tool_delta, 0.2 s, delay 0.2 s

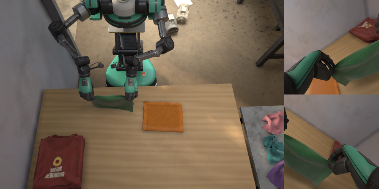R -295 1125 480, 9 98 -18, 1 -18 -98, 2, tips 16 43 122, 21 60 125, 4 60 125, -13 56 122, -28 58 109. L -85 1128 483, -9 98 -17, -2 17 99, 4, tips 16 -42 122, 20 -61 125, 4 -61 124, -12 -57 122, -27 -58 109. Base. Camera 2176, 0 92 40, 100 0 0

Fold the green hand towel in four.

R500502502500500500498t500508497i500492497m500497499r500500500l501500500 L500498502500500500496t500490496i500507497m500503499r500500500l500500500 B457500499
